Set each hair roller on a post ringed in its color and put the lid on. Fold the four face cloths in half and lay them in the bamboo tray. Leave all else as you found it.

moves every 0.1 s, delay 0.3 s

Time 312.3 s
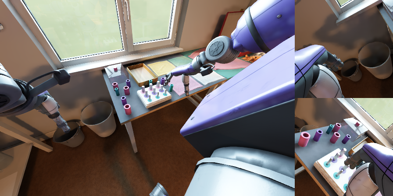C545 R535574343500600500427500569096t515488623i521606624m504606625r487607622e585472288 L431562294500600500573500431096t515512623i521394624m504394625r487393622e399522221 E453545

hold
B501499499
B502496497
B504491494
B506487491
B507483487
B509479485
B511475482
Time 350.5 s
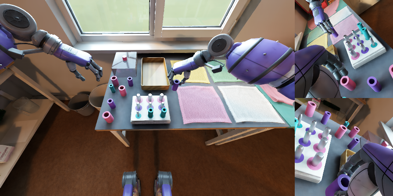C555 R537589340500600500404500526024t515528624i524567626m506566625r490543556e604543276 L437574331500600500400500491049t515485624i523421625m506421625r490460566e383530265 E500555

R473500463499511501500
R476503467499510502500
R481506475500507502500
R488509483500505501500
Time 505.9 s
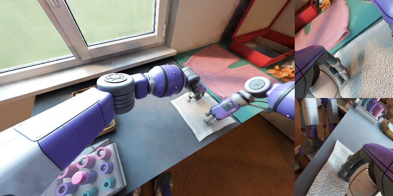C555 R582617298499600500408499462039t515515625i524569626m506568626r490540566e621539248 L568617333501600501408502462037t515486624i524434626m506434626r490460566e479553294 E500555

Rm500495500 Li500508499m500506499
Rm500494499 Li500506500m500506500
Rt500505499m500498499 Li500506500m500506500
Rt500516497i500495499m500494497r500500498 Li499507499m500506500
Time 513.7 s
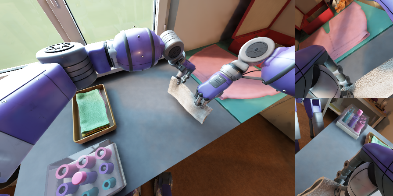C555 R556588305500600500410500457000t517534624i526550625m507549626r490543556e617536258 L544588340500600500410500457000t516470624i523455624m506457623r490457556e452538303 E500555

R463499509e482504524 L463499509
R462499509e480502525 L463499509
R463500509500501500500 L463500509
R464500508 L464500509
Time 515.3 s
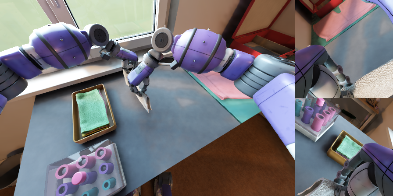C555 R490587320501600499409500458000t517534624i526549625m507549626r490543556e575542297 L478587356500600500409500458000t516470624i523455624m506457623r490457556e409537291 E500555

hold
hold
Ri494488495
hold
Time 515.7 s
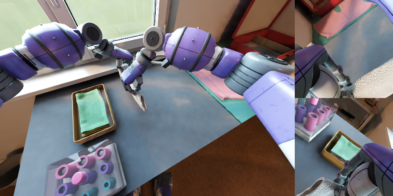C555 R485586322500600499409500458000t517534624i526549625m507549626r490543556e568542299 L473587357500600500409500458000t516470624i523455624m506457623r490457556e407538290 E500555

hold
Ri495487494
hold
hold
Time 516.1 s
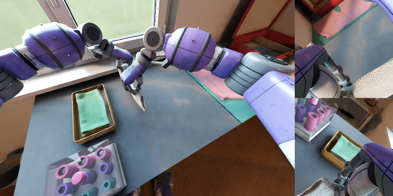C555 R485586322500600500409500458000t517534625i525549625m507549626r490543556e568542299 L473587357500600500409500458000t516470624i523455624m506457623r490457556e407538290 E500555

Rt501531487i493489495
hold
hold
Ri495487494
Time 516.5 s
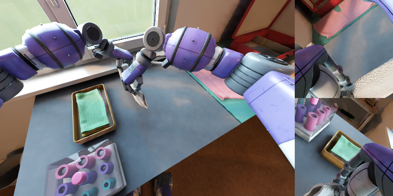C555 R485586322500600500409500458000t517534625i527549625m507549626r490543556e568542299 L473587357500600500409500458000t516470624i523455624m506457623r490457556e407538290 E500555

hold
hold
Ri496486494
hold
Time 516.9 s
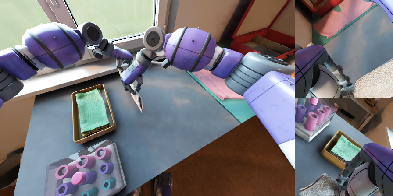C555 R485586322500600500409500458000t517534625i524550625m507549626r490543556e568542299 L473587357500600500409500458000t516470624i523455624m506457623r490457556e407538290 E500555

hold
Rt501531487
hold
R500500500500500500500t501531487
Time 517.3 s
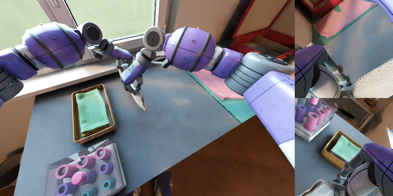C555 R485586322500600500409500458000t518534625i527549625m507549626r490543556e568542299 L473587357500600500409500458000t516470624i523455624m506457623r490457556e407538290 E500555

hold
hold
hold
hold
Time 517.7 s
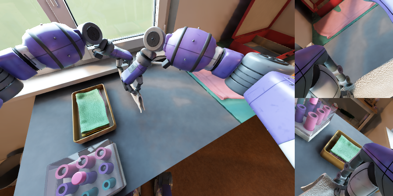C555 R485586322500600500409500458000t518534625i527549625m507548626r490543556e568542299 L473587357500600500409500458000t516470624i523455624m506457623r490457556e407538290 E500555

hold
hold
R496500498 L496500498
R491501495 L491501496
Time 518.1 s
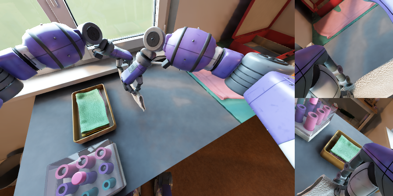C555 R485586322500600500409500458000t518534625i527549625m507549626r490543556e568542299 L473587357500600500409500458000t516470624i523455624m506457623r490457556e407538290 E500555

R483502492 L483502492
R477502489 L477502489
R472502487 L473503487
R471503486e480499504 L471503486
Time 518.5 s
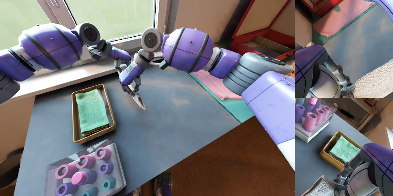C555 R482587321500600500409500458000t518535625i527549625m507549626r490543556e567542299 L470587356500600500409500458000t516470624i523455624m506457623r490457556e405538288 E500555

R470503486 L470503486
R471502487501501501500 L471503486
R471504486 L471504486500500499500e482497480
R471505486 L472505486500500498500e483497479
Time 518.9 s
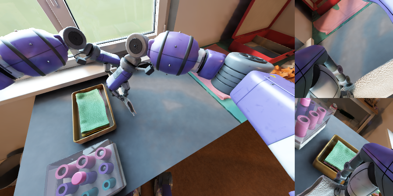C555 R471588316500600500409500458000t518535625i527549625m507549626r490543556e559543301 L460588351500600501409500458000t516470624i523455624m506457623r490457556e397538281 E500555

R473505488 L473505488500499498500
R476505489 L476506489501500497500
R478506489 L477506490501500497500
R479506490 L478506490501500497500
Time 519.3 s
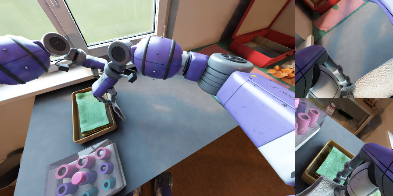C555 R457590309500600501409500459000t518535625i527549625m507549626r490543556e549544302 L445590344502600501409502458000t516470624i523455624m506457623r490457556e389538272 E500555

R479506491 L478506490501500497500
R479506490e481500498 L478506490502500496500
R480507490e482500497 L479507490502500496500
R480508491e482502496 L479508490502500495500
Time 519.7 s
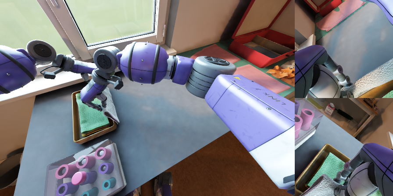C555 R447592305500600501409500459000t518535625i527549625m507549626r490543556e540545301 L435593340506600503409507458000t516470624i523455624m506457624r490457556e384538264 E500555

R482509492 L482508492502500495500
R485508493 L484508493502500496500
R486507494 L486508493502500496500
R487508494 L486508493502500496500
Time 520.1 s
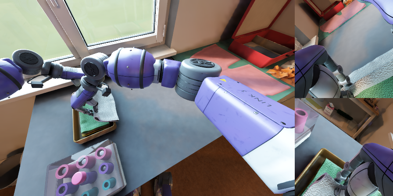C555 R438596301500600501409500459000t518535625i527549625m507549626r490543556e532546299 L426596335513599506410515458000t516470624i523455624m506457624r490457556e380539256 E500555

R487508494 L486508494502500495500
R488508494 L487508493502500495500
R489508495 L488508494502500496500
R491507496 L490507495501500496500
